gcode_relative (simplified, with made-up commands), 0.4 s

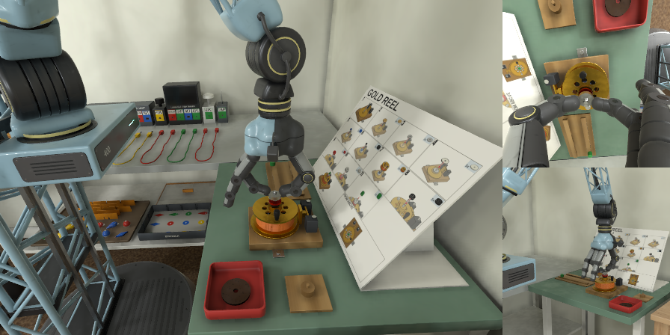R 540 -178 99, 0 0 -100, -96 28 0, 17, tips 0 -22 158, 30 95 176, 0 19 160, -30 95 176. Camera 444 -643 420, 9 88 -47, 99 -12 -4

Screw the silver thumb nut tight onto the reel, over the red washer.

G91 G1 X0.1 Y-0.7 Z1.8 A0.5 B-0.3 C-44.7 S2.5
M100 (thumb) 0.0 6.1 -3.0
M100 (index) 0.0 0.2 -1.1
M100 (middle) 0.0 -10.5 -6.1
M100 (ring) 0.0 -0.7 -0.1
